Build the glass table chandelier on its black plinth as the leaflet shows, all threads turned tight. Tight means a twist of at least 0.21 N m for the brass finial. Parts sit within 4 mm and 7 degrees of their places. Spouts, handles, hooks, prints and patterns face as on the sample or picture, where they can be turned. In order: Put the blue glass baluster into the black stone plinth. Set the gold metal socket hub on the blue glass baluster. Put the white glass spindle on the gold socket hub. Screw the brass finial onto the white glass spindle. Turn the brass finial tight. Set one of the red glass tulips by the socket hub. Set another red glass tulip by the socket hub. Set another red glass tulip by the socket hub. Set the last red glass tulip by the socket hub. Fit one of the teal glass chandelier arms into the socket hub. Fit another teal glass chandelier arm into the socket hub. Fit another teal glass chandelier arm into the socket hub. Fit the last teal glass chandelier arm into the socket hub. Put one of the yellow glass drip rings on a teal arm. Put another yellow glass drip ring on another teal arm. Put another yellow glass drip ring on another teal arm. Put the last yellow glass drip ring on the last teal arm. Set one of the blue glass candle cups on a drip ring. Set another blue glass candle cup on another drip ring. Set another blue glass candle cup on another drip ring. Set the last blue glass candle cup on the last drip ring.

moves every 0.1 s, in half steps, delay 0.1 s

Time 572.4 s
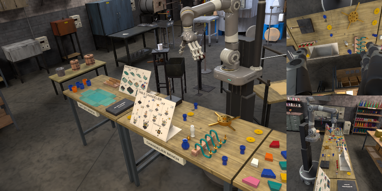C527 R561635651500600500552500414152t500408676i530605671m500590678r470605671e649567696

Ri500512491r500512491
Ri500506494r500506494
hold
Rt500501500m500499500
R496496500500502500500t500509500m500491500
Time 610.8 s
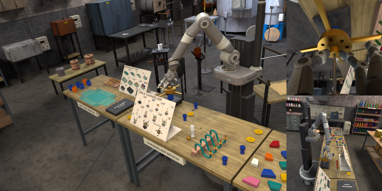C527 R525728725484593534409499459022t500477675i530595676m500522678r470606671e595586682

R500506500
R500506500
R500506500
R500504500
R500502500
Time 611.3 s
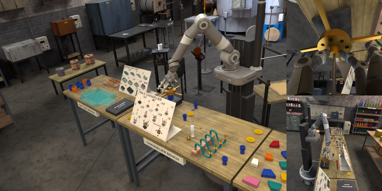C527 R525731725484593534409499459022t500477675i530595676m500522678r470606671e592588682

R500500500t500522491m500464482
R500500500
R500500500
hold
R502500500
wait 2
R500504500t500511496m500481493r500501499
R500502500t500501500m500499500r500501500
R500500500498500500500t500498500m500501500
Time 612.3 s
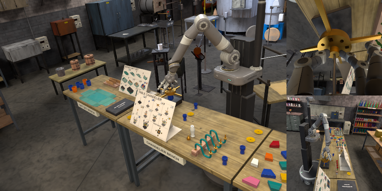C527 R525731725484593534409499459022t500477675i530595676m500523678r470605672e592588681

Rt500497500m500502500r500501499
R500500500t500496500m500503500
R502498498t500491500i500509496m500507499r500505497
R504492492t500490501i500517491m500507500r500512492
R507486486t500493500i500517490m500505500r500512491
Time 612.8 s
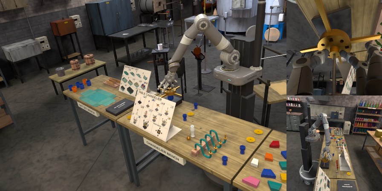C527 R526731725484593533409499459035t500470675i530599674m500528678r470609670e593587682

R513480477t500497500i500516489r500511491
R516476467i500514489r500509492
R514468461i500511492r500509492
R512464457i500507495r500508493
R513462441498500500500i500504497r500506494
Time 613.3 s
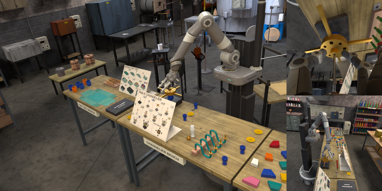C527 R529724716484593533409499459042t500466676i530623659m500532678r470619662e602582679

R514462421t500496500i500501499m500504500
R518464409498500498500r500505496
R519466405498498498500r500503497
R517466405498498498500i500502498
R517468405496500498500r500505496
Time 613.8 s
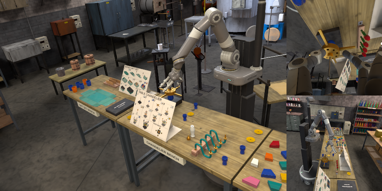C527 R534714693483593531409498458049t500462676i530623659m500535678r470621660e614577675

R517470403496500498500r500503497
R517470403
R517470403498498498500r500505496
R517472403496498498500r500503497
R517472403
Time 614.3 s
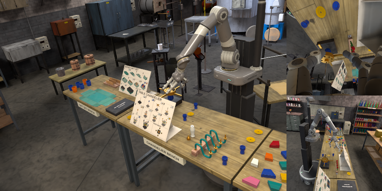C527 R539705666484594529410498458050t500462676i530623659m500536678r470621661e621575671

R517472403496500498500r500505496
R517474403496498498500r500505496
R517478405
R517486407498498500500
R517494407496498498500
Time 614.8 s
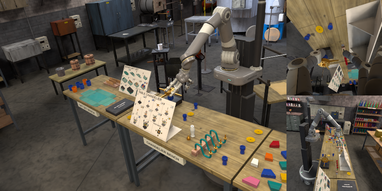C527 R543698641484595526410497457050t500462676i530623659m500536678r470624658e623576667

R516502409
R516510411496500500500
R516524415496498500500
R516536423
R513548431
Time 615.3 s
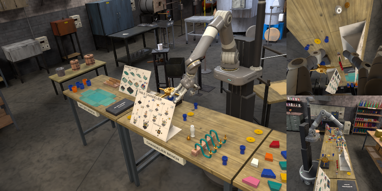C527 R548700616485596524410497456050t500462676i530623659m500536678r470625657e621581656

R509558441496500500500
R508566454
R508568466
R505570474498498500500
R503574480
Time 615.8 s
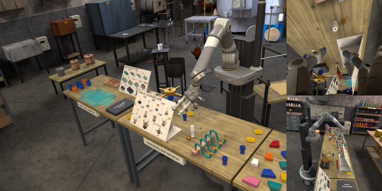C527 R551717601485596523410496456050t500462676i530623659m500536678r470625657e616591642

R501574486
R502570492
R502566496
R502560498498500500500
R500544498
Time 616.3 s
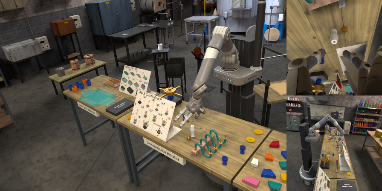C527 R552739597485596522411497455050t500462676i530623659m500536678r470625657e611604632

R500528500
R500514502
hold
hold
hold
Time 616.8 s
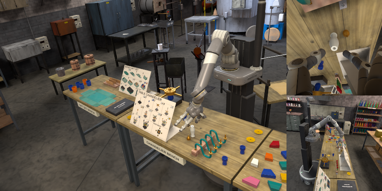C527 R552744597485596522411496455050t500462676i530623659m500536678r470625657e610606631

R502510500
R502522500
R500534498
R500542498t500503500i500502498m500497500
R500542500t500505499i500501499m500492498r500499501
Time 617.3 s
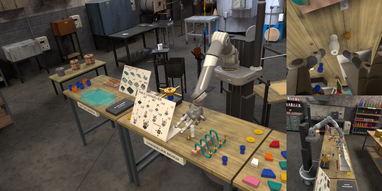C527 R552751596485596522411496455050t500462676i530623659m500535678r470625657e608611628

R500534500t500502500i500502498m500498500r500500499
R500526500t500506499i500501499m500491498r500499501
R500516502t500500501i500504496m500502501r500501499
R500508502
hold
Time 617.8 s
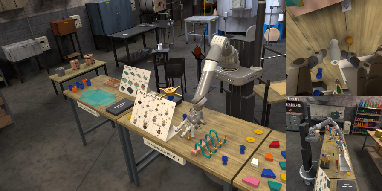C527 R552758596485596522411496455040t500466675i530621660m500529677r470625657e607614626

Rt500499500
Rt500504500i500503497m500496500
Rt500505500m500492500
R500500500t500505500m500495500
Rt500505500m500495500
Rt500505500m500501500
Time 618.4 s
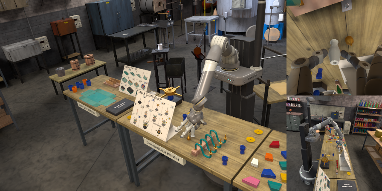C527 R552758596485596522411496455034t500469676i530621661m500527678r470623659e607615626

Rt500505500
Rt500504499i500503497m500491498r500501498
Rt500512495i500500499m500475491r500498501
Rt500521491i500497503m500462483r500495504
Rt500523490i500494504m500463482r500494505
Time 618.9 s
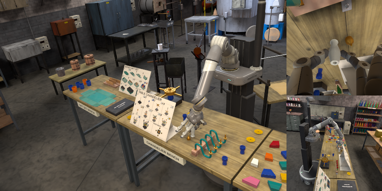C527 R552758596485596522411496455029t500473676i530619662m500525678r470620661e607615626

Rt500524491i500494504m500464484r500495504
Rt500523491i500493505r500496503
Ri500492505r500496503
Ri500492505
Ri500493504r500497502
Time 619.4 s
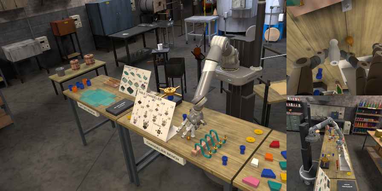C527 R552758596485596522411496455027t500474675i530608670m500524677r470610669e607615626

R500498500i500493504
R500490500
R500476500i500495502m500465484
R500458502
R500440502i500497501
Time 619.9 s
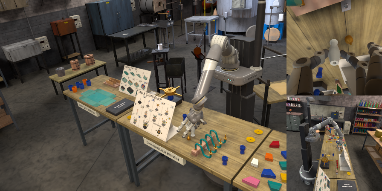C527 R552756596485596522411496455027t500474675i530600674m500524677r470608670e607613626

R498422502i500496501
R498410506
R498402510
R497396514
R495396518
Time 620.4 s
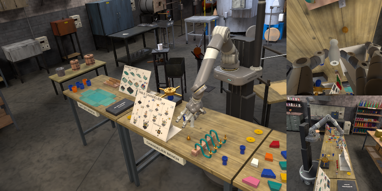C527 R551731598485597521411496455027t500474675i530594676m500524677r470608670e614596638

R495398524
R494400532
R492402538
R490408547
R489412555
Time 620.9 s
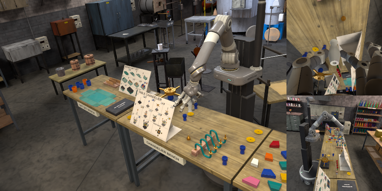C527 R550702607485597521411496455027t500474675i530594676m500524677r470608670e621583653

R485420565
R484426573
R482438583
R480450589
R481462595
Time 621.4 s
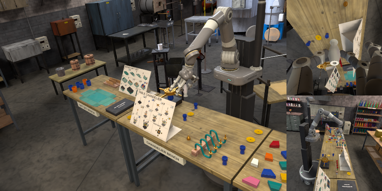C527 R546682627485597521411496455027t500474675i530594676m500524677r470608670e627574670

R479472597
R479482601
R479492603
R479498601
R479502601
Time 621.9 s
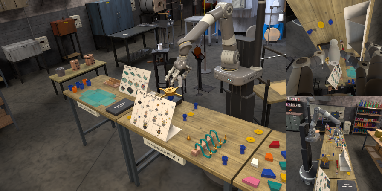C527 R540677652485597521411496455027t500474675i530594676m500524677r470608670e630571680

R479502601
R481502601
R481502599
R481504597
R481504593
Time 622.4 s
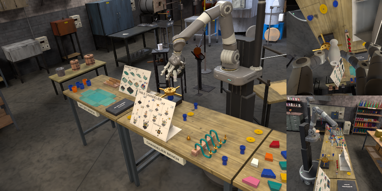C527 R535678680485597521411496455027t500474675i530594676m500524677r470608670e632569688

R480504591
R480506591
R482506589
R482506587
R482508583
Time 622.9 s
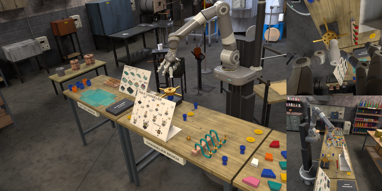C527 R529680706485597521411496455027t500474675i530594676m500524677r470608670e628570690

R484512575
R487514565
R494518540
R499518514
R500512500
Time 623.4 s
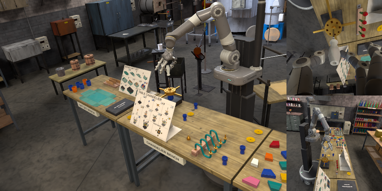C527 R525684725485597521411496455027t500474675i530594676m500524677r470608670e621572691

hold
hold
hold
R500500500
R500502498
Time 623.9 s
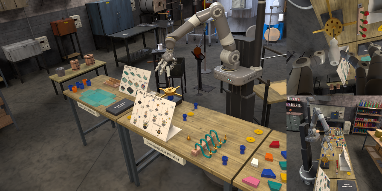C527 R525685725485596522411496455027t500474675i530594676m500524677r470608670e621572691

R502506498
R502508498500500502500
R500508498
R500508500
R500510500
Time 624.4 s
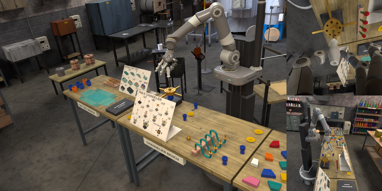C527 R525687725484596522411496455027t500474675i530594676m500524677r470608670e620572691

R500510500
R500508500
R502508500
R502510500
R500510500
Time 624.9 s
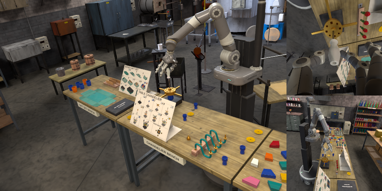C527 R525690725484596522411496455027t500474675i530594676m500524677r470608670e619573690

R500510500
R500510500
R500508500
R500508500
R502508500
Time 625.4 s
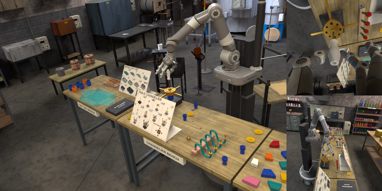C527 R525693725484596522411496455027t500474675i530594676m500524677r470608670e617573690

R502506500
R500504500
R500504500
hold
R500500500
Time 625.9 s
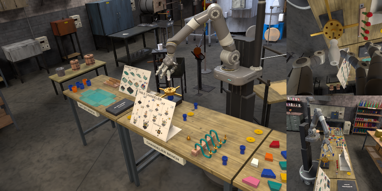C527 R525695725484596522411496455027t500474675i530594676m500524677r470608670e616573690

hold
hold
R500510502502500500500
R500520502
R498534500
R500546500
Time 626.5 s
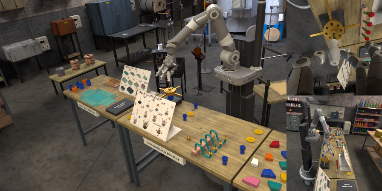C527 R525698725484596523411496455027t500474675i530594676m500524677r470608670e615574689

R500552500
R500550500
R500546500500500500500
R502540500
R500528500
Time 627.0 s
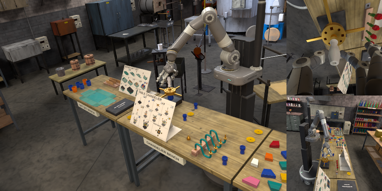C527 R525713725485596523410497456027t500474675i530594676m500524677r470608670e605579687

R500516500
R500510500
R500506500
R500504500
hold
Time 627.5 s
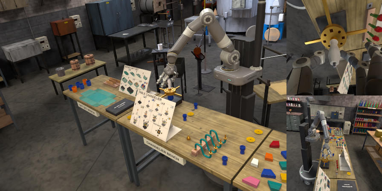C527 R525716725485596523411496455027t500474675i530594676m500524677r470608670e603580687

hold
R500500500t500517494m500472489
Rt500506498m500490497
R500498500t500499500m500501500
Rt500498500m500502500
R500498500t500497500m500503500
R500494500t500496500m500503500
R500486500t500491500i500513493m500508500r500508494
R502476500t500493500i500522488m500507500r500509493
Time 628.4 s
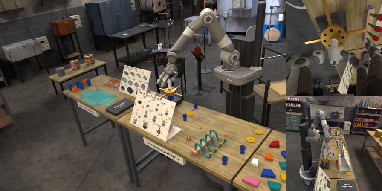C527 R525714725485596523411496455039t500468675i530596675m500530678r470609670e604579687

R502466500r500509493
R500456500i500513492r500511491
R502454494i500511492
R507456484500498498500t500503500i500509492m500497500r500507494
R520466457498494496500t500506499i500504496m500490498r500501499
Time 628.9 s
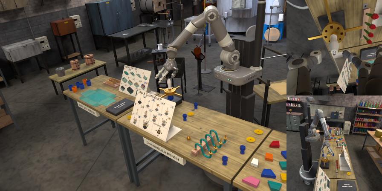C527 R526704724485596522411496455048t500463676i530621661m500535678r470623659e610576688

R533476430498492496500t500502500i500502498m500497500r500502499
R540486412498492496500t500507499i500502498m500490498r500499501
R543492406496490494500t500500501i500503497m500503501r500501499
R545496406496490494500i500505496m500503501
R543496406496490494500i500503497r500503497
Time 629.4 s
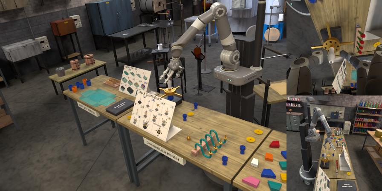C527 R537699700486597518415498447038t500468676i530619662m500529678r470622659e625571688

R541496402494490494500
R539500402494488494500t500499500i500505496
R535500402496488494500i500503497
R531500400496490494500
R525498397494490494500i500505496
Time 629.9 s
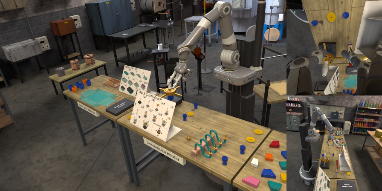C527 R548698672489599513421500438041t500466676i530619662m500531678r470622659e630570686

R519498397494488494500i500505496
R513500395494488494500i500508493
R507500396492488496500i500504496e488508463
R501498396494488496500
R497498394494490496500
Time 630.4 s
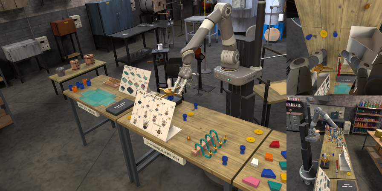C527 R551698645492599507428499430042t500466676i530625657m500531678r470622659e628571679

R491500396494490496500
R485500399494488496500
R483506401492488498500
R481514403492490498500
R482526409494492498500
